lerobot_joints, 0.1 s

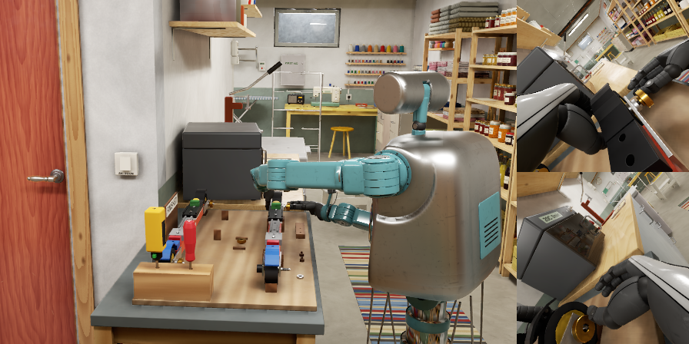R joints 16 12 -21 98 -40 -29 151, 617 -166 936, 81 58 0, 57 -80 -19, 28, tips 17 29 123, 24 72 126, 6 72 126. L joints 91 4 -101 49 113 -21 -25, 662 -81 951, 20 -28 -94, -54 77 -34, 6, tips 16 -33 124, 16 -63 125, 6 -45 63. Torso joints 303. Base. Camera -526 1469 1495, 61 -76 -21, -78 -63 1
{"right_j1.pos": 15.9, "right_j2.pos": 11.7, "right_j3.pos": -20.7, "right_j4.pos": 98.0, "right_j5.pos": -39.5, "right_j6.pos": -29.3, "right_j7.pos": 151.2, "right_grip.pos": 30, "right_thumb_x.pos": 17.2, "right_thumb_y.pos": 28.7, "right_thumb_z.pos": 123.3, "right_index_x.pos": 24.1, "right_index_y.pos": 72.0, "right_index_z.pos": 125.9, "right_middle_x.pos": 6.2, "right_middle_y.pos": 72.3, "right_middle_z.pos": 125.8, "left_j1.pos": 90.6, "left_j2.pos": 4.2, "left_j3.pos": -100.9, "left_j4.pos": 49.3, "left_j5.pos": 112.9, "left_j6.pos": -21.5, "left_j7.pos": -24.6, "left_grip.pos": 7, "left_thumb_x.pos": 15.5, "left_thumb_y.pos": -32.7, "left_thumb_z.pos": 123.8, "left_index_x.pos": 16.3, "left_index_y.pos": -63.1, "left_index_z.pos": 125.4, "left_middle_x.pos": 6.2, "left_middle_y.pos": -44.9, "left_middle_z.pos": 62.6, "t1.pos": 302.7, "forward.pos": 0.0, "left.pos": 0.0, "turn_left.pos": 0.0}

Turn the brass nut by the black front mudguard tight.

{"right_j1.pos": 14.4, "right_j2.pos": 9.6, "right_j3.pos": -20.5, "right_j4.pos": 97.9, "right_j5.pos": -42.5, "right_j6.pos": -28.4, "right_j7.pos": 151.6, "right_grip.pos": 32, "right_thumb_x.pos": 10.3, "right_thumb_y.pos": 25.1, "right_thumb_z.pos": 123.3, "right_index_x.pos": 24.0, "right_index_y.pos": 71.3, "right_index_z.pos": 125.9, "right_middle_x.pos": 6.1, "right_middle_y.pos": 72.2, "right_middle_z.pos": 125.8, "left_j1.pos": 90.7, "left_j2.pos": 4.2, "left_j3.pos": -101.2, "left_j4.pos": 49.8, "left_j5.pos": 112.8, "left_j6.pos": -21.3, "left_j7.pos": -24.1, "left_grip.pos": 0, "left_thumb_x.pos": 20.1, "left_thumb_y.pos": -50.9, "left_thumb_z.pos": 117.7, "left_index_x.pos": 19.1, "left_index_y.pos": -42.4, "left_index_z.pos": 117.4, "left_middle_x.pos": 6.2, "left_middle_y.pos": -44.9, "left_middle_z.pos": 62.6, "t1.pos": 302.6, "forward.pos": -0.1, "left.pos": 0.2, "turn_left.pos": 0.0}
